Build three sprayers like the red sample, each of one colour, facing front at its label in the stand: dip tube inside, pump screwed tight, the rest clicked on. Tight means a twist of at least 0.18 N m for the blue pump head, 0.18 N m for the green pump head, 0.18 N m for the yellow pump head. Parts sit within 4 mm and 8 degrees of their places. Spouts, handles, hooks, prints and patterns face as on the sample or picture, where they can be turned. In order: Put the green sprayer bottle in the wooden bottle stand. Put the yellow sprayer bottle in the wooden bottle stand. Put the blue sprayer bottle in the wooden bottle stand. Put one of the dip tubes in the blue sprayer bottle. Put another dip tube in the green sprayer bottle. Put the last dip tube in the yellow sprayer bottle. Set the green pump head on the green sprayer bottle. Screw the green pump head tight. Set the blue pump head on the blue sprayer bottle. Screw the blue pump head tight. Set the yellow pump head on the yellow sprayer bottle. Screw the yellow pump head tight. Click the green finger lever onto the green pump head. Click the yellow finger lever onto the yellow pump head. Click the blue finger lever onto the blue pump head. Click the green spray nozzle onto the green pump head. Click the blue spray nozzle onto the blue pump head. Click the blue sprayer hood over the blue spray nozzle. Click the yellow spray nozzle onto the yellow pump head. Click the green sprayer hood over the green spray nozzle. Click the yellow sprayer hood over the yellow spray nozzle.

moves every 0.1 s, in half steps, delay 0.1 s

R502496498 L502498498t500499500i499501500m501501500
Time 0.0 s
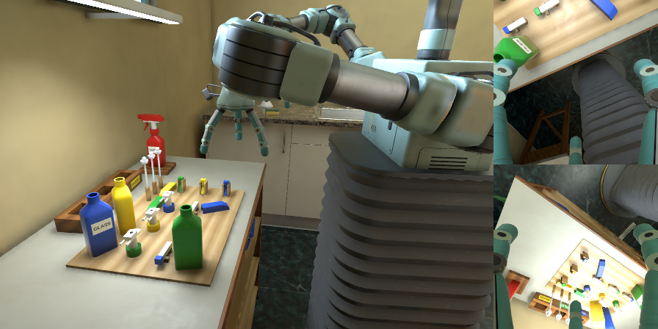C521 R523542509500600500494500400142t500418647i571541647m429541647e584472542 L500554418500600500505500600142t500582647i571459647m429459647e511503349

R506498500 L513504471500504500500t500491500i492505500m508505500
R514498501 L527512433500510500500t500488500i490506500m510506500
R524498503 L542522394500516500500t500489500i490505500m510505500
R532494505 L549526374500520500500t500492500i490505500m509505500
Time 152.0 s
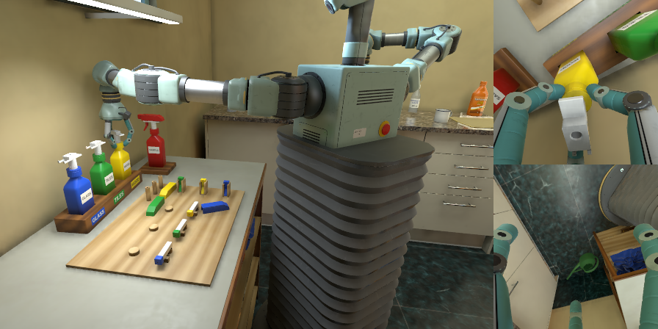C521 R626546575500600500414499448142t500418647i571541647m429541647e690486544 L388580497500600500476500403029t500523646i519488646m480488645e441524450

L502500496500622500500
L502500496500622500500
L502500498500624500500
L502500496500624500500
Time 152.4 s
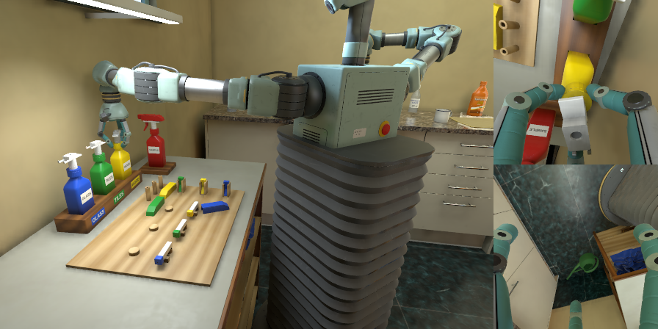C521 R626546575500600500414499448142t500418647i571541647m429541647e690486544 L389580497500600500414500449029t500523646i519488646m480488645e441523449

L500500496500624500500
L500500496500612500500
L500500496500594500500
L502500496500564500500
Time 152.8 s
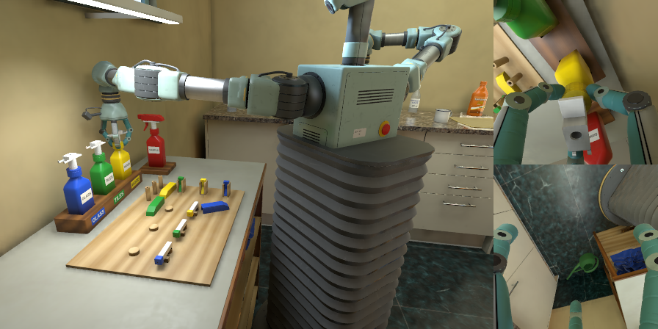C521 R626546575500600500414499448142t500418647i571541647m429541647e690486544 L388581497500600500403500523029t500523646i519488646m480488645e441522449

L502500496500534500500
hold
hold
hold
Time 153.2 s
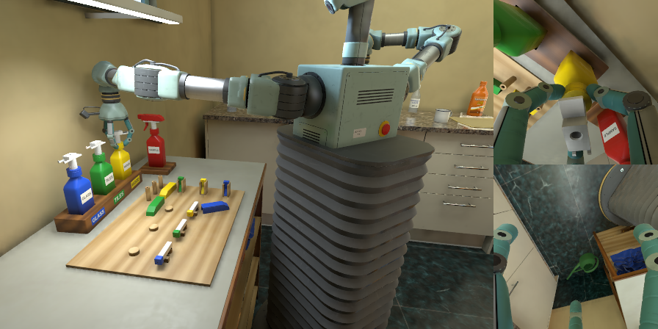C521 R626546575500600500414499448142t500418647i571541647m429541647e690486544 L388581496500600500410500543029t500523646i519488646m480488645e441521449

L502498500500494502500t500493498i493507497m507505497
L502496502500486502500t500499500i499500500m501500500
L500496502500466500500t500501500i501499500m499499500
L502496500500440500500t500502500i502498500m498499500
L502498500500412500500t500504499i503498499m497499499
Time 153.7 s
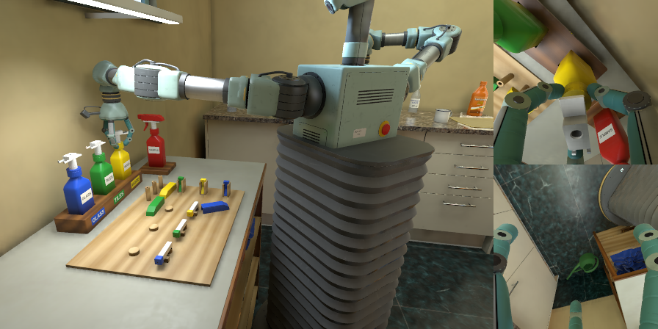C521 R626546575500600500414499448142t500418647i571541647m429541647e690486544 L388580497500600500405500530033t500524647i521487647m479487646e441521450

L504498498500394500500t500505500i505498500m495498500
L502496498502384500500
L504496498502382500500t500502500m498499501
L502496498500382500500m499500501
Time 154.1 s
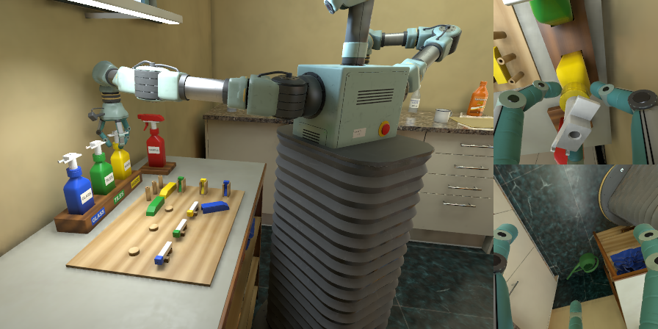C521 R626546575500600500414500448142t500418647i571541647m429541647e690486544 L388580497500600500407500463043t500529647i525485647m475485646e441522449

L502498498500382500500
L502498498500382500500
L504498498500380500500
L504496498500380500500
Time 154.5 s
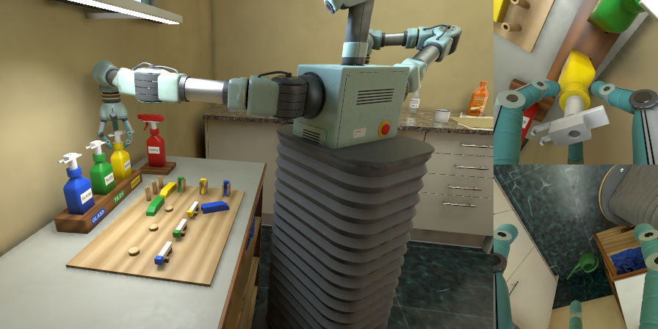C521 R626546575500600500414500448142t500418647i571541647m429541647e690486544 L388580497499600500450500413044t500530646i526485647m474485647e441523450

L502496498502382500500
L502496498502382500500
L502496498502382500500
L502496498500380500500
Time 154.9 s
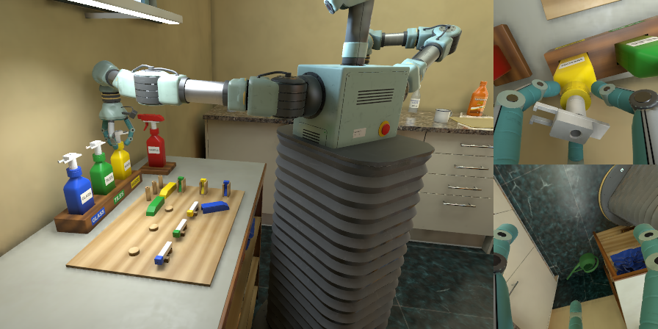C521 R626546575500600500414500448142t500418647i571541647m429541647e690486544 L388580497500600500525500403044t500530646i526485647m474485647e441525450

L504498498500384500500
L504498500500400500500
L504498500500422500500
L502496498500454500500
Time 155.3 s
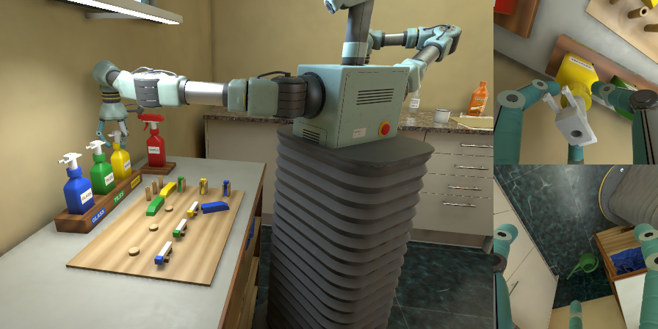C521 R626546575500600500414499448142t500418647i571541647m429541647e690486544 L388580497499600500584500445044t500530646i526485647m474485647e441526450

L502496498500480500500
hold
hold
hold
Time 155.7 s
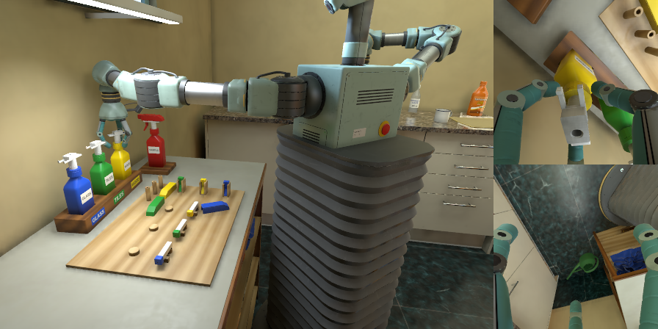C521 R626546575500600500414500448142t500418647i571541647m429541647e690486544 L388580497500600500593500464044t500530646i526485647m474485647e441526450

Lt500496500i496503500m504503500
hold
Lt500496500i495503500m505503500
Lt500496500i495503500m505502500
Lt500496500i495503500m505502500
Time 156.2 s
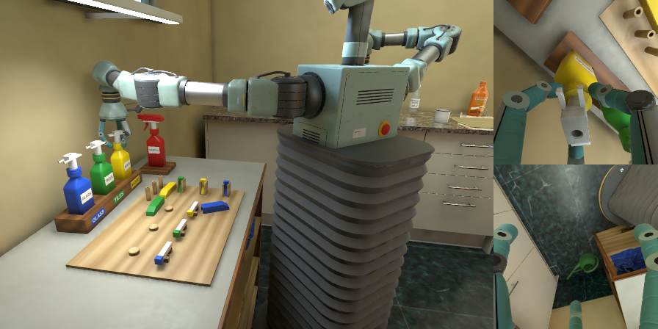C521 R626546575500600500414500448142t500418647i571541647m429541647e690486544 L388580497500600500593500463034t500526646i521488647m478488647e441526450

Lt500499500i498501499m502501499
Lt500490496i486508493m513508493
Lt500480490i475515484m525515484
Lt500474486i468518478m531518478
hold
L504496498502510500500i470518479
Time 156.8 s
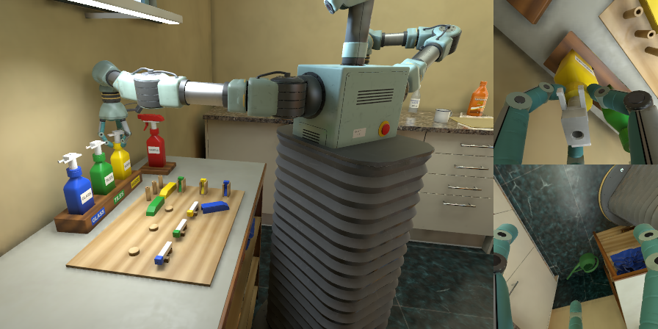C521 R626546575500600500414500448142t500418647i571541647m429541647e690486544 L388580497500600500593500463028t500523646i518489646m481489646e441526450

L504496498502532500500
L504498498500564500500
L502498498500598500500
L502496498500620500500
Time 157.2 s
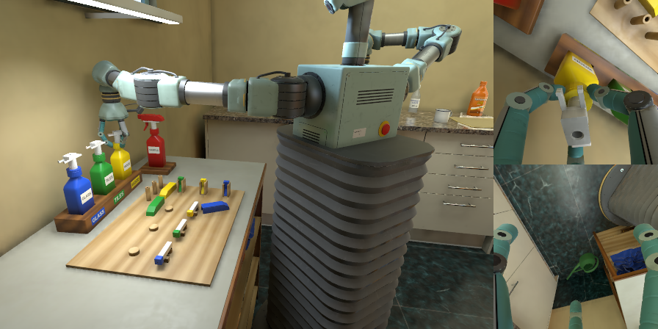C521 R626546575500600500414500448142t500418647i571541647m429541647e690486544 L388581497500600500574500432028t500523646i518488646m481489646e441526450

L502496498500630502500
L504496498500632502500
L504498496500634500500
L504498496500634500500
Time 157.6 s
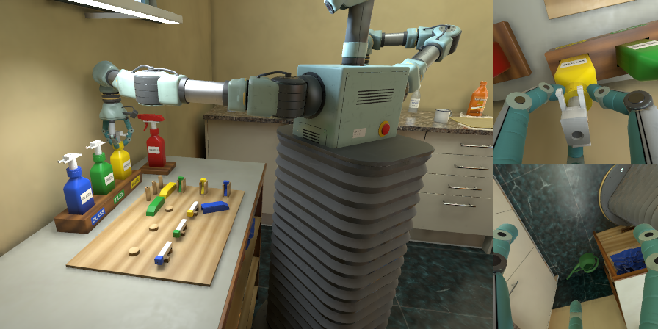C521 R626546575500600500414500448142t500418647i571541647m429541647e690486544 L388581497500600500498500400028t500523646i518488646m481489646e441524449

L504498496500632500500
L502498496500632502500i471520479m529519480
L502496496500632502500
L502496494500626500500
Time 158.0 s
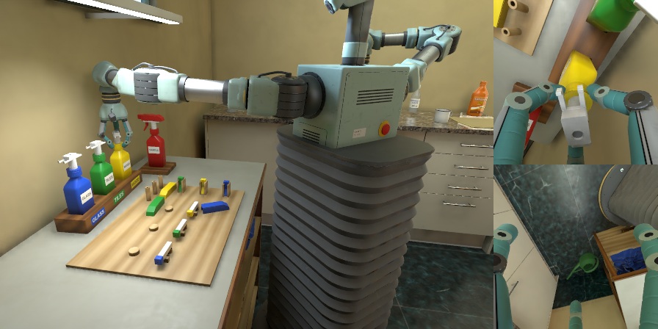C521 R626546575500600500414500448142t500418647i571541647m429541647e690486544 L388581497500600500430500429028t500523646i518489646m481489646e441523449

L502498494500610500500
L502498494500588500500
L502498494500566502500
L500498496500544502500i476522480m533514479
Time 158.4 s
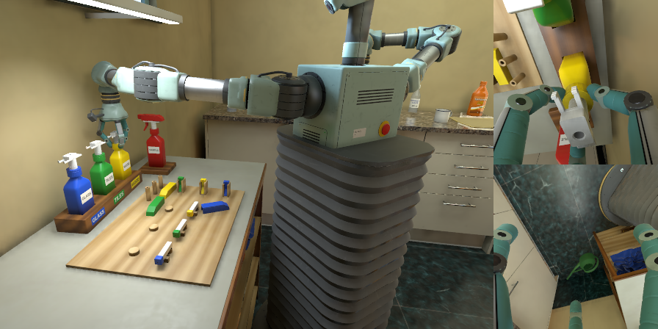C521 R626546575500600500414499448142t500418647i571541647m429541647e690486544 L388581496500600500400500492028t500523646i513486645m477493646e441522448

Li479524481m535512479
Li481526482m537510479
hold
L502496498498502500500i482527482
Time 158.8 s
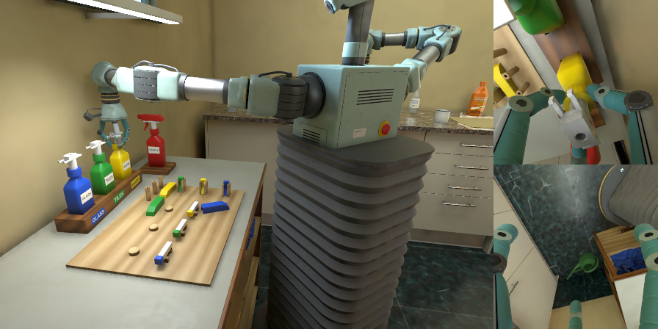C521 R626546575500600500414499448142t500418647i571541647m429541647e690486544 L388581496500600501400500501029t500523646i512486645m476493646e441522448

Li482528482m538509479
hold
Lt499481491i483521486m529511485
L502498498t500493498i494507497m511503497
L502500498t500501500i500499500m499500500
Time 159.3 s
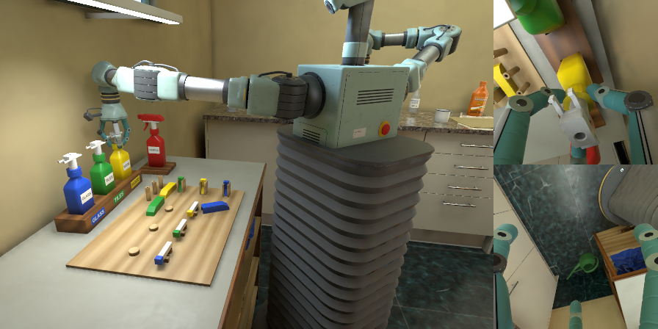C521 R626546575500600500414499448142t500418647i571541647m429541647e690486544 L388581496500600500400500501029t500523646i513486645m477493646e441522448

Lt500502500i502499500m499499500
L504498498t500503500i503499500m499498500
L504492498500500500500t500504500i504499500m498498500
L502488498500496500500t500512500i517495501m492491500
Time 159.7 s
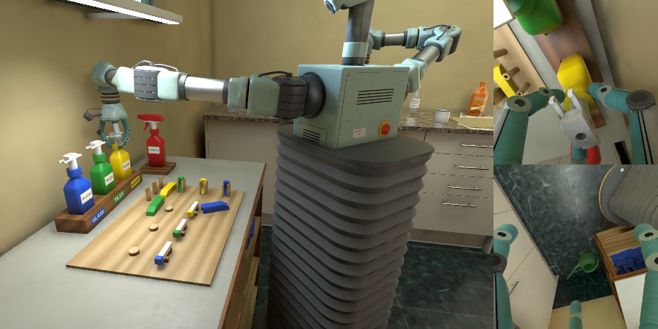C521 R626546575500600500414500448142t500418647i571541647m429541647e690486544 L388581496500600500400500502034t500526646i514484646m474492647e441522449

L502484498t500517500i521493501m488488500
L504484498500496500500t500513500i518495501m490489500
L504488498500496500500t500506500
Lm498497500
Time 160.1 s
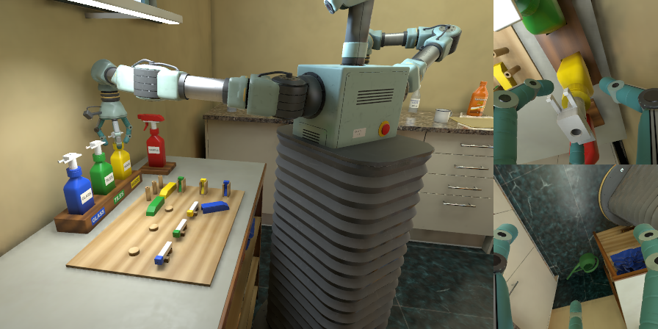C521 R626546575500600500414500448142t500418647i571541647m429541647e690486544 L388579496500600500400500500066t500542647i533478647m464481647e441521449

Li502500500
hold
hold
L502460498
L506424498
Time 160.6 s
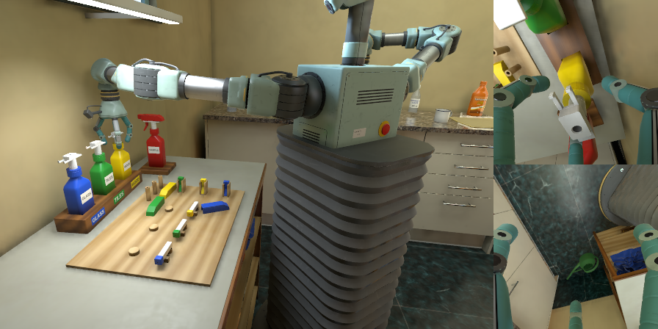C521 R626546575500600500414500448142t500418647i571541647m429541647e690486544 L388579496500600500400500498071t500544647i537478647m462479647e441521449

L520400496500490500500
L538412492500478500500
L564452487500462500500
L582498483500448500500e495522422
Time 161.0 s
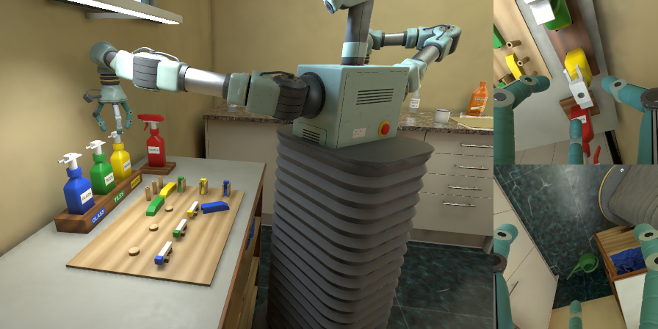C521 R626546575500600500414500448142t500418647i571541647m429541647e690486544 L391564495500600500400500492071t500544647i538478647m462479647e442513446

L596532481500438500500
L604552479500430500500
L612568479502424498500
L612578477502422498500
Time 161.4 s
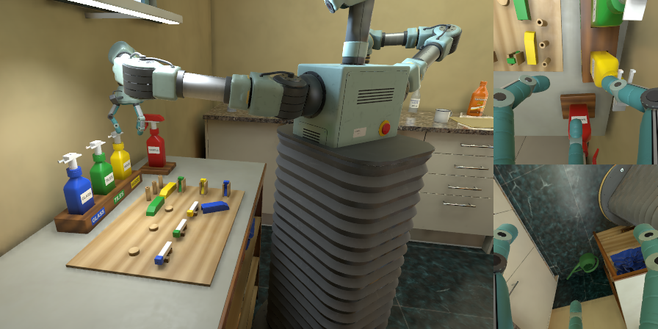C521 R626546575500600500414500448142t500418647i571541647m429541647e690486544 L407567492499600500410499456071t500544647i538478647m462479647e441519431

L610584477502422498500
L608586477500424498500
L604586477500426496500
L598582477502430498500
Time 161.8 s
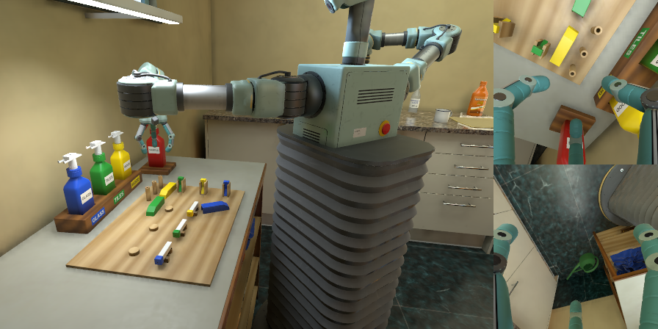C521 R626546575500600500414499448142t500418647i571541647m429541647e690486544 L428583488499600500443499418071t500544647i538478647m462479647e443527419

L584572479502438498500
L564552485502454498500
L542532490500470498500
L520514496500484498500
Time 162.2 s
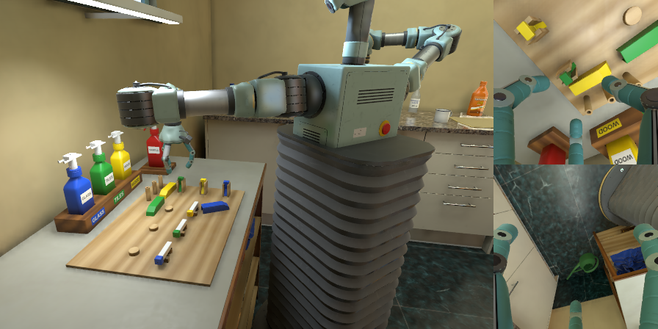C521 R626546575500600500414499448142t500418647i571541647m429541647e690486544 L445598484500600500481500402071t500544647i538478647m462479647e444533414

hold
hold
L502496498
L502498498t500498500i498502500m503501500
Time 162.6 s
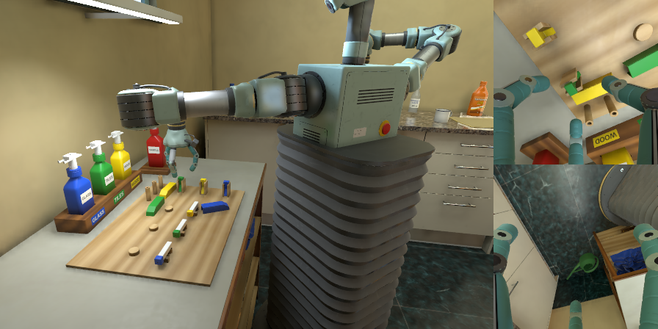C521 R626546575500600500414500448142t500418647i571541647m429541647e690486544 L446599484500600500486500401071t500544647i538478647m462479647e444533414

L500514496t500489500i490506500m510505500
L500534496t500488500i490506500m511506500
L500542496t500495499i493504498m507504498
L500536496t500499500i498501500m502501500
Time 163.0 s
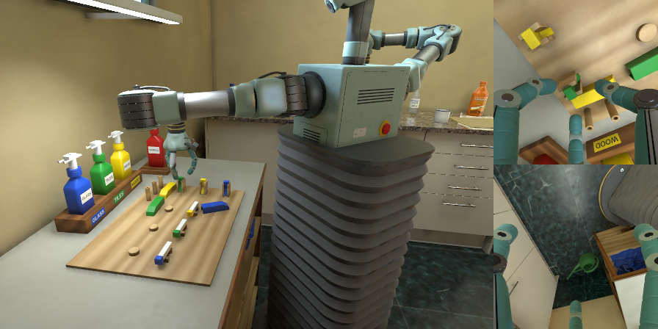C521 R626546575500600500414499448142t500418647i571541647m429541647e690486544 L446604484500600500486500401050t500533646i529484647m472484646e444534414

L500522498t500494499i492504498m507504498
Lt500483495i481511493m519511493
Lt500499500i498501500m502501500
Lt500505502i506497503m494497503
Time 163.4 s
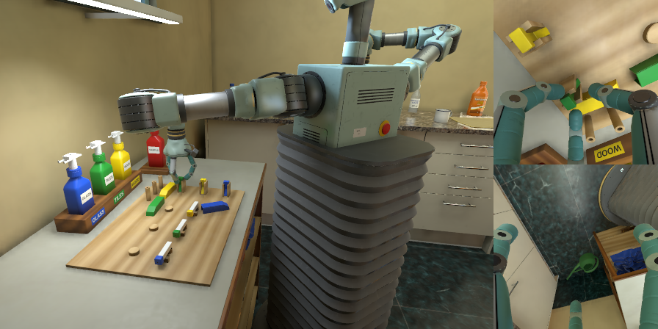C521 R626546575500600500414500448142t500418647i571541647m429541647e690486544 L446607484500600500486500401026t500523644i517490643m483490643e444535414

Li511494504m490494504
Li505497501
Lm498499500
L500496498
hold
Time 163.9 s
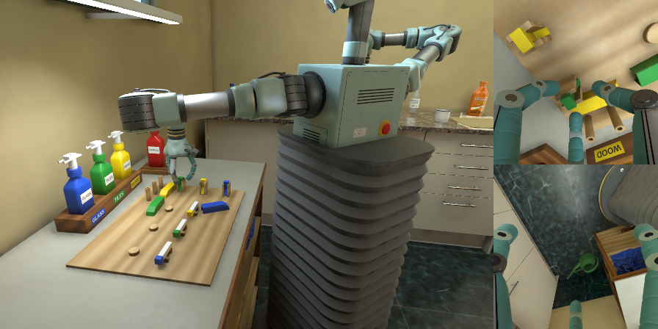C521 R626546575500600500414499448142t500418647i571541647m429541647e690486544 L446607484500600500486500401046t500531647i527485646m473485647e444535414

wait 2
Lt500495500i496502500m504502500
hold
Lt500495500i496502500m504502500
Lt500495500i496502500m504502500
Lt500495500i496502500m504502500
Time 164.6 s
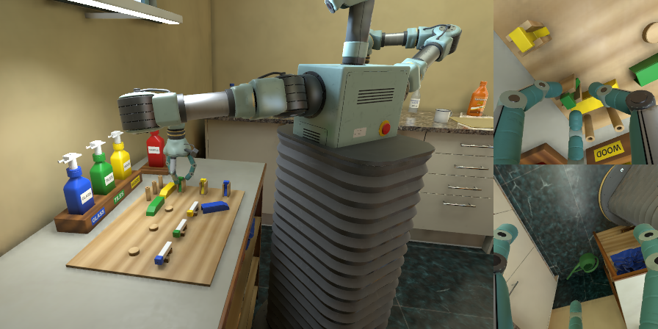C521 R626546575500600500414499448142t500418647i571541647m429541647e690486544 L446607484500600500486500401037t500526647i523486646m477486647e444535414

Lt500495500i496502500m504503500
Lt500495500i496503500m504503500
Lt500495500i496503500m504503500
Lt500495500i496503500m505502500
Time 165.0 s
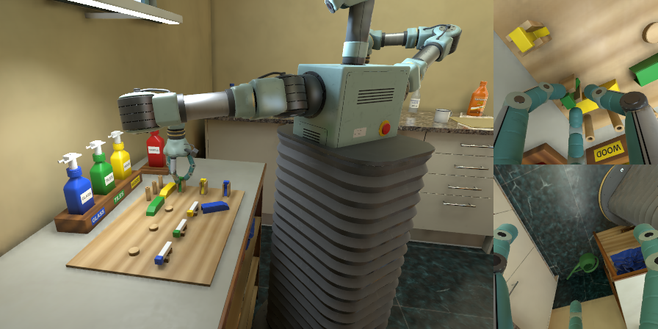C521 R626546575500600500414499448142t500418647i571541647m429541647e690486544 L446607484500600500486500401025t500519647i518489647m482490647e444535414

Lt500495500i496502500m505502500
Lt500495500i499500500m501500500
Lt500495500i500499500
Lt500495499m500499499
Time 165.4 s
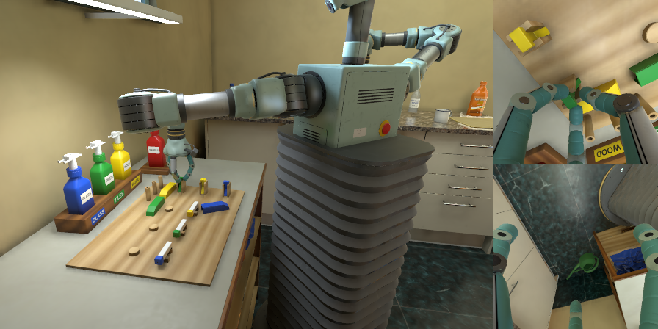C521 R626546575500600500414499448142t500418647i571541647m429541647e690486544 L446607484500600500486500401018t500513647i517491647m484491647e444535414

Lt500495500
Lt500495500
Lt500496500
Lt500499498i494503497m505503498
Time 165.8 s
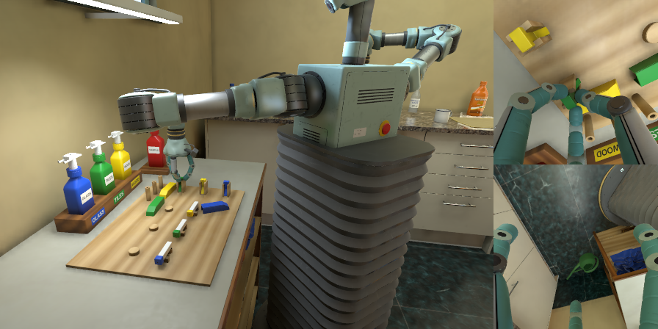C521 R626546575500600500414499448142t500418647i571541647m429541647e690486544 L446607484500600500486500401015t500507647i517490647m483490647e444535414

Lt500496496i489506494m510506495
Lt500492494i484509491m515509492
Lt500491495i483509491m516508492
hold
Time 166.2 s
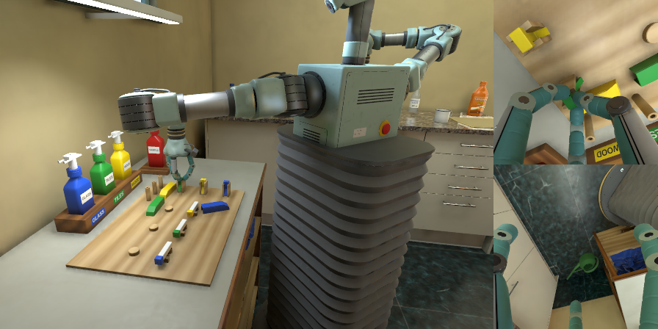C521 R626546575500600500414499448142t500418647i571541647m429541647e690486544 L446607484500600500486500401009t500503644i516493646m484493646e444535414

Lt500494497i482507491m517506492
L500486498m517506491
L500456498
L500422498
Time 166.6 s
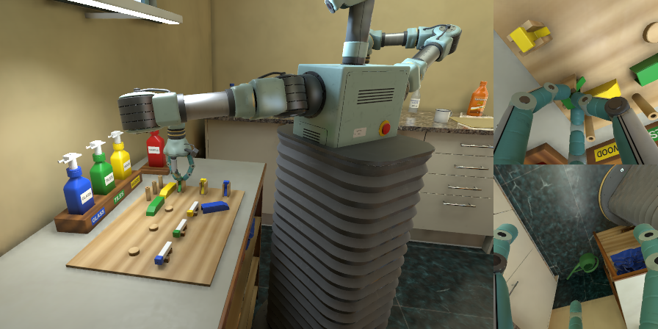C521 R626546575500600500414499448142t500418647i571541647m429541647e690486544 L446607484500600500486500401008t500502643i516493646m484493646e444535414

L496402496t500497498i485505493m514504493
L480400488
L448408475502502500500t500498499i486503494m513503494
L416418459504502500500t500498499i487503494m512502495
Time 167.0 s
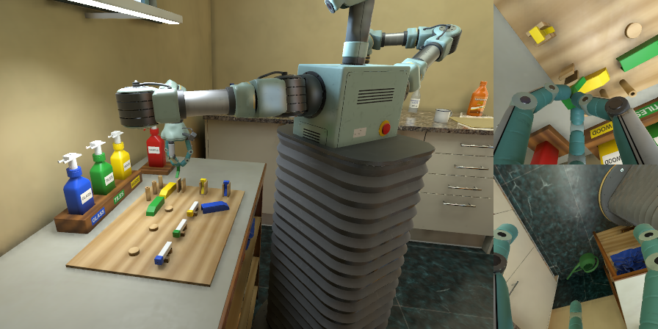C521 R626546575499600500414499448142t500418647i571541647m429541647e690486544 L443589483500600501485501401008t500503644i515494646m485494646e445530411

L393424447506502500500
L383426443506500500500
L381426441506502500500i486503494m513502494
L379428443506502500500t500496498i484504493m515503493
